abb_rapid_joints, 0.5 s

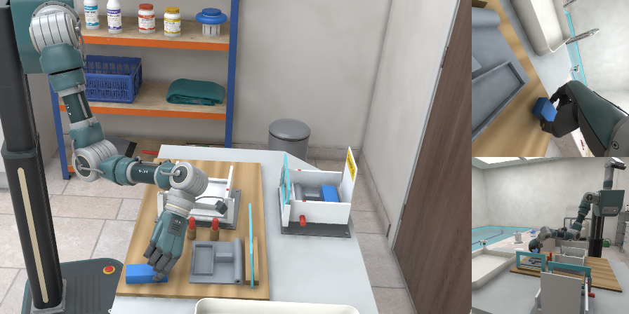R joints 11 19 45 84 -40 -95 32, 261 -614 38, -47 5 -88, -11 -99 0, 21, tips 15 21 124, 15 72 125, 7 43 73, -10 40 65, -22 39 59. Torso joints 812. Base. Camera 190 -1514 874, 23 83 -51, 97 -24 5
MoveAbsJ [11.1,18.6,45.1,84.3,-40.0,-95.1,32.1], vmax, fine, tool0;
g_MoveTo 21.5;
Set_thumb [15.1,20.9,124.1];
Set_index [15.1,71.6,125.3];
Set_middle [6.6,43.3,73.3];
Set_ring [-9.9,40.0,65.0];
Set_little [-21.6,39.0,58.9];
Set_torso [812.1];
Set_base [0.0,0.0,0.0];

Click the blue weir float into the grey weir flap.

MoveAbsJ [11.9,19.6,45.0,88.0,-40.2,-98.8,28.8], vmax, fine, tool0;
g_MoveTo 5.8;
Set_thumb [16.1,38.4,120.2];
Set_index [17.0,55.1,121.5];
Set_middle [6.6,43.4,67.3];
Set_ring [-9.8,40.0,59.1];
Set_little [-20.2,39.6,55.0];
Set_base [0.1,-0.1,0.0];
